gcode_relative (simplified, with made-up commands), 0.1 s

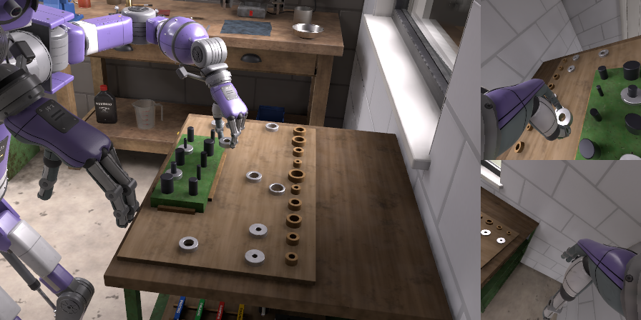R 457 -337 325, 0 0 -100, 100 0 0, 96, tips 15 -12 123, 21 106 124, 4 106 125, -13 107 122. L 494 261 105, 0 0 -100, -77 64 0, 21, tips 15 -22 124, 15 -70 125, 7 -45 63, -10 -42 56. Base. Camera 742 -783 690, -17 84 -51, 97 22 4

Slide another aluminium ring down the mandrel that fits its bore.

T2 G91 G1 X-10.0 Y-10.8 Z4.8 A0.0 B0.0 C0.0 S5.6
